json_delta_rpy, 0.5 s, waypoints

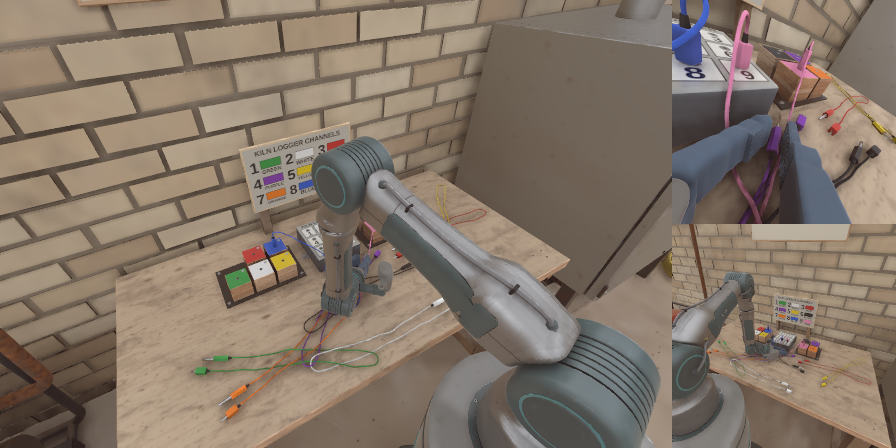R 597 -113 21, 56 -75 -37, -77 -63 12, 17. Base. Camera 45 324 760, 66 -40 -64, -54 -84 -3

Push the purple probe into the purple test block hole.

{"arm": {"position": {"x": -1.1, "y": 0.3, "z": -3.8}, "rotation": {"roll": 0.4, "pitch": 0.3, "yaw": 0.1}, "grip": 0.00}}
